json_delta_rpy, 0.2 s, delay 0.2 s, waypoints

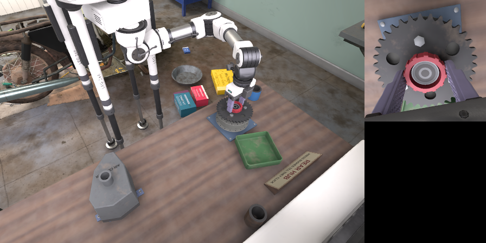R 688 161 102, 0 0 -100, 8 100 0, 55. Base. Camera 1015 -418 740, -49 43 -76, 66 75 0

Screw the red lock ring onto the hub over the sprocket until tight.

{"arm": {"position": {"x": 0.2, "y": 0.0, "z": 0.8}, "rotation": {"roll": 0.0, "pitch": 0.0, "yaw": -14.1}, "grip": 0.43}, "base": {"forward": -0.1, "left": 0.1, "turn_left": 0.0}}
